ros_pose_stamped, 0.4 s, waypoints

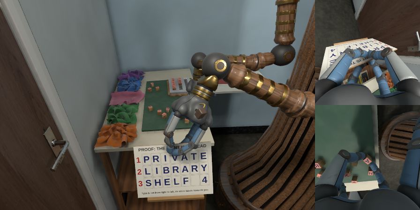R 450 -121 823, 0 0 -100, -64 77 0, 29, tips 0 -24 178, 146 0 158, 0 25 179, -144 0 159. L 588 403 1028, 48 43 -76, 58 49 65, 4, tips 0 12 175, 11 0 175, 0 -12 176, -11 -1 176. Base. Camera 575 835 1484, 9 -83 -55, -100 -6 -8
right_pose: {position: {x: 0.4496, y: -0.1210, z: 0.8230}, orientation: {x: -0.342, y: 0.940, z: -0.002, w: 0.001}}
right_gripper: {position: 0.0291}
right_thumb: {thumb_x: 0.0000, thumb_y: -0.0241, thumb_z: 0.1785}
right_index: {index_x: 0.1458, index_y: 0.0000, index_z: 0.1578}
right_middle: {middle_x: -0.0002, middle_y: 0.0246, middle_z: 0.1792}
right_ring: {ring_x: -0.1441, ring_y: 0.0000, ring_z: 0.1594}
left_pose: {position: {x: 0.5878, y: 0.4030, z: 1.0276}, orientation: {x: 0.393, y: 0.853, z: 0.317, w: 0.135}}
left_gripper: {position: 0.0039}
left_thumb: {thumb_x: 0.0000, thumb_y: 0.0118, thumb_z: 0.1754}
left_index: {index_x: 0.0110, index_y: 0.0000, index_z: 0.1754}
left_middle: {middle_x: -0.0003, middle_y: -0.0117, middle_z: 0.1757}
left_ring: {ring_x: -0.0109, ring_y: -0.0007, ring_z: 0.1756}
base: {forward: 0.0000, left: 0.0000, turn_left: 0.000}

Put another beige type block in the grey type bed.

right_pose: {position: {x: 0.4493, y: -0.1211, z: 0.8234}, orientation: {x: -0.342, y: 0.940, z: -0.002, w: 0.001}}
right_gripper: {position: 0.0191}
right_thumb: {thumb_x: 0.0000, thumb_y: -0.0201, thumb_z: 0.1785}
right_index: {index_x: 0.1458, index_y: 0.0000, index_z: 0.1580}
right_middle: {middle_x: -0.0002, middle_y: 0.0191, middle_z: 0.1782}
right_ring: {ring_x: -0.1465, ring_y: 0.0000, ring_z: 0.1570}
left_pose: {position: {x: 0.5872, y: 0.4031, z: 1.0284}, orientation: {x: 0.393, y: 0.852, z: 0.318, w: 0.134}}
left_gripper: {position: 0.0000}
left_thumb: {thumb_x: -0.0050, thumb_y: -0.0091, thumb_z: 0.1604}
left_index: {index_x: -0.0239, index_y: -0.0189, index_z: 0.1444}
left_middle: {middle_x: 0.0167, middle_y: 0.0263, middle_z: 0.1416}
left_ring: {ring_x: 0.0231, ring_y: 0.0143, ring_z: 0.1466}
base: {forward: 0.0001, left: -0.0002, turn_left: 0.000}
